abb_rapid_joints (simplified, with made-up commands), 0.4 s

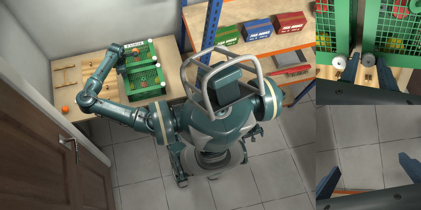R joints 22 34 -124 57 -131 32 -110, 56 -375 435, -29 -25 -92, -7 97 -24, 110. L joints 91 61 -99 96 90 -81 118, 470 333 916, 0 0 -100, -99 12 0, 33. Torso joints 395. Base. Camera -309 253 2205, 39 -4 -92, -22 -97 -5
T_ROB_R: MoveAbsJ [22.4,33.9,-124.0,56.9,-131.0,32.1,-109.5], v10, fine, tool0;
T_ROB_R: g_MoveTo 110.0;
T_ROB_L: MoveAbsJ [90.6,60.9,-99.1,96.4,89.6,-81.4,118.5], v10, fine, tool0;
T_ROB_L: g_MoveTo 33.1;
Set_torso [395.0];
Set_base [0.0,0.0,0.0];

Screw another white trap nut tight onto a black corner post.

T_ROB_L: MoveAbsJ [90.2,60.9,-98.5,96.3,89.5,-81.7,106.4], v10, fine, tool0;
T_ROB_L: g_MoveTo 21.1;
Set_base [-0.1,-0.1,0.0];
